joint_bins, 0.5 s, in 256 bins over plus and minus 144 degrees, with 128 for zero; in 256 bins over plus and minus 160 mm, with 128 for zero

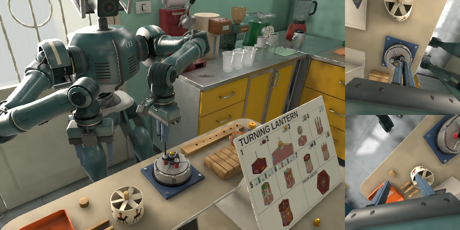R joints 70 45 -52 99 -101 115 -102, 471 -246 976, 0 1 -100, 50 86 1, 68. L joints 105 1 -100 66 -73 88 -25, 505 -43 986, 0 0 -100, -100 -5 0, 5. Torso joints 350. Base. Camera 1049 -415 1456, -69 52 -51, 60 80 1

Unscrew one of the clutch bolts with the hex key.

128 128 128 128 128 128 128 157 131 128 123 127 133 125 178 0 128 128 128 128
